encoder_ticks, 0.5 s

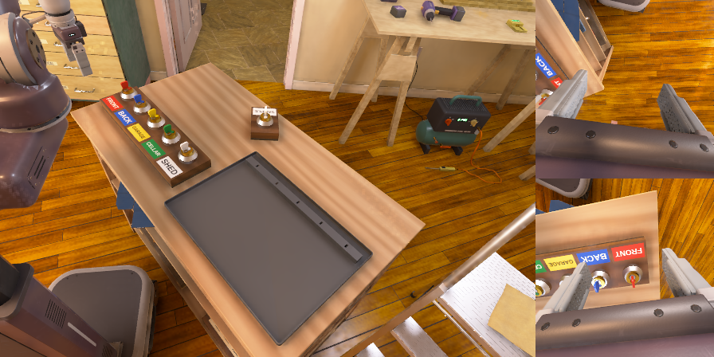R joints -11 39 36 65 0 40 66, 514 -101 1002, -1 0 -100, 82 58 -1, 94. L joints -24 10 26 115 0 29 25, 346 60 1100, 0 0 -100, 0 100 0, 94. Torso joints 858. Base. Camera -446 -524 1555, 64 -13 -76, -12 -99 7
1923,2493,2458,2787,2048,2508,2797,94,1769,2164,2348,3351,2048,2375,2327,94,858,0,0,2048

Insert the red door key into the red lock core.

done
